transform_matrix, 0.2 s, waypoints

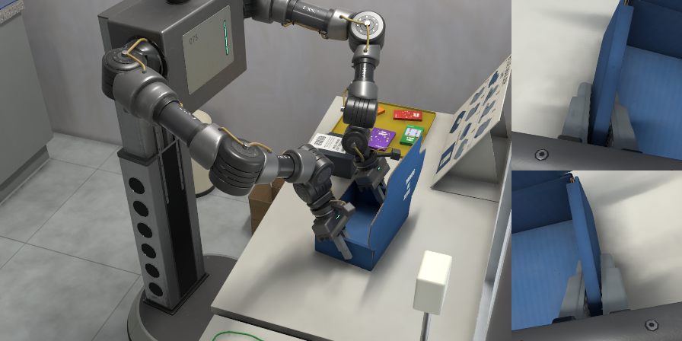R 600 -120 35, 51 -1 -86, -1 -100 0, 10. L 602 120 28, 47 0 -88, 0 -100 0, 14. Base. Camera 1110 -1316 1252, -44 67 -59, 85 52 -4
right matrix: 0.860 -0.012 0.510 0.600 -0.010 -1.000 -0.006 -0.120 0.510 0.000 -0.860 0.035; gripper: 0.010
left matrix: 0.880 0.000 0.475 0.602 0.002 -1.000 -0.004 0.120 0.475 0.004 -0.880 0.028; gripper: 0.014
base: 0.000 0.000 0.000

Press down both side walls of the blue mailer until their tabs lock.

right matrix: 0.864 -0.002 0.503 0.601 -0.001 -1.000 -0.001 -0.120 0.503 0.001 -0.864 0.016; gripper: 0.025
left matrix: 0.865 0.000 0.502 0.602 -0.001 -1.000 0.001 0.120 0.502 -0.001 -0.865 0.017
